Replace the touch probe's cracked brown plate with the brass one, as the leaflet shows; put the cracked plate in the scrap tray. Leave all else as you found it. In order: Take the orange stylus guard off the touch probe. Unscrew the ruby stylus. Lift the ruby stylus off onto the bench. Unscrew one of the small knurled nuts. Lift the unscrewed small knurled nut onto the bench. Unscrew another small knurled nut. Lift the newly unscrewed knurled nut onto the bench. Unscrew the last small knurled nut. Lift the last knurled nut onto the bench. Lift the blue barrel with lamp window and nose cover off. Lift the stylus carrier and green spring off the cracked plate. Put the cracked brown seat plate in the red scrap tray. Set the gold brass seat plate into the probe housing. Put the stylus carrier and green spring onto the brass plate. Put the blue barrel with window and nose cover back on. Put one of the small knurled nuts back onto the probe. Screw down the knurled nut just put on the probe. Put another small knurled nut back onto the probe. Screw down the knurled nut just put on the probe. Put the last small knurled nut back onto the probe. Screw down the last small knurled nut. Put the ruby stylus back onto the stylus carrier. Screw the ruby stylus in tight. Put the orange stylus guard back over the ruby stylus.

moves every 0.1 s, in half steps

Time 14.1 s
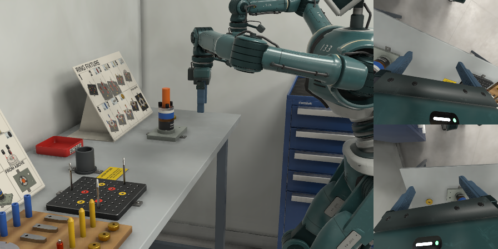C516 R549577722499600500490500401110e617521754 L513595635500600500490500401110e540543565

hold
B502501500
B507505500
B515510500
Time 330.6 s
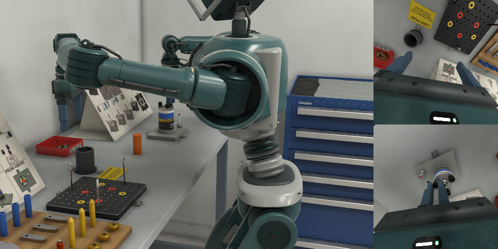C516 R486609704499600500447499415012e561556711 L421595586500600500490500400110e448543516

R501500501500610500500
R500500500500614500500e499502501
R500500500501616501500
R500500500501614501500
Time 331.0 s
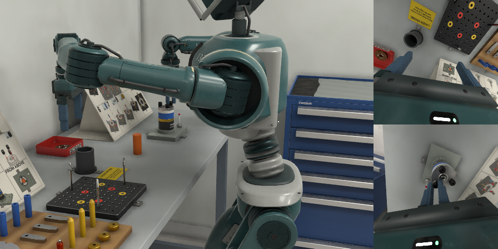C516 R486609704499600500402499483012e561556711 L421595586500600500490500400110e448543516

R500500500501614501500
R500500500501614501500e503502500
R500500500501614501500
R500500500501612501500
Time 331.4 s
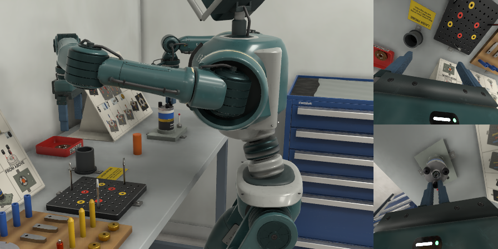C516 R487609704500600500421500561012e561555711 L421595586500600500490500400110e448543516

R500500500501612501500
R500500500501612501500e503502500
R500500500501614501500
R500500500501614501500
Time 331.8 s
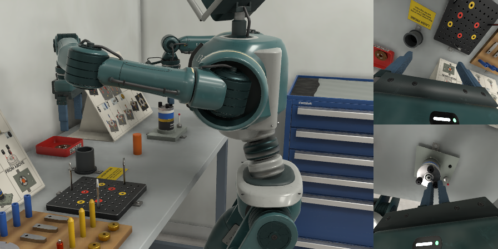C516 R487609703500600499491501600012e561555711 L421595586500600500490500400110e448543516

R500500500501612501500e503500500
R499500501501614501500
R499500501501614501500
R499500501501614501500e503500500
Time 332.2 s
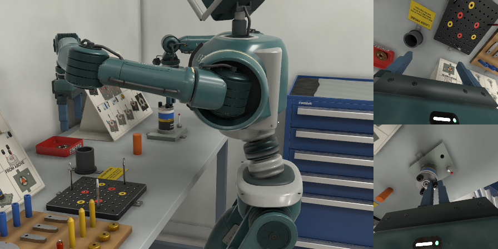C516 R487609703499600499568501574012e561555711 L421595586500600500490500400110e448543516

R499500501501612501500
R500500503501612501500
R500500503501614501500e500502500
R500500503501614501500
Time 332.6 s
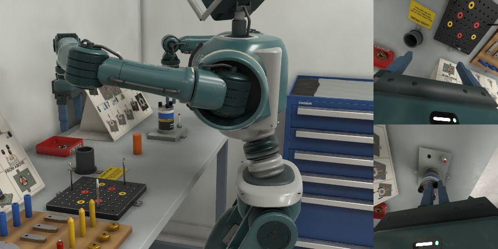C516 R486609703499600499600501500012e561555711 L421595586500600500490500400110e448543516

R500500503501614501500
R501500501503614500500
R501500501501614499500e499504501
R501500501500606500510
